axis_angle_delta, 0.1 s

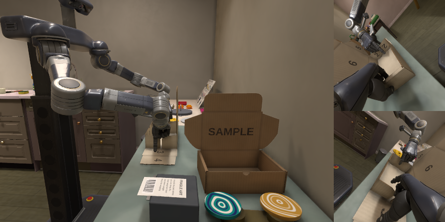R 481 -136 34, -10 11 -99, -2 99 11, 71, tips 15 -12 123, 16 106 124, 6 43 73, -10 40 66, -22 39 60. L 490 98 47, 16 -1 -99, -4 100 -2, 0, tips 15 -39 123, 16 -61 123, 7 -45 57, -11 -43 56, -22 -42 51. Base. Camera 615 -932 357, -11 97 -21, 99 11 -1

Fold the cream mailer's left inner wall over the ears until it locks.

right position: 0.0 -0.1 -0.7; rotation: -0.64 0.75 0.19 0.8; gripper: 7.1; thumb: 0.0 -0.1 0.0; index: 0.0 0.0 0.0; middle: 0.0 0.1 0.3; ring: 0.0 0.1 0.0; little: 0.0 0.0 0.0
left position: -0.1 0.0 -0.2; rotation: 0.66 0.73 -0.18 1.4; thumb: 0.0 0.0 -0.1; index: 0.0 -0.4 0.1; middle: 0.0 0.0 0.2; ring: 0.0 0.0 0.0; little: 0.1 0.1 0.1
